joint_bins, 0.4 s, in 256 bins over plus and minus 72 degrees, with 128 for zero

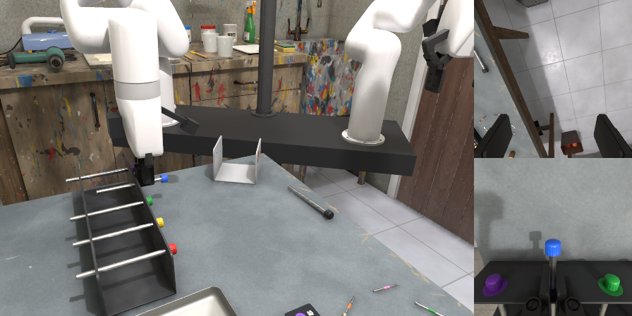R joints -22 35 50 106 -35 55 -84, 578 -137 74, 2 -3 -100, 79 62 0, 7. L joints 63 -37 -59 124 -31 78 -140, 449 406 247, 0 0 -100, -40 92 0, 89. Camera 1121 154 389, -88 -18 -43, -21 98 1

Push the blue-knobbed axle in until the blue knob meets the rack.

128 128 128 128 128 128 128 80 128 128 128 128 128 128 128 255
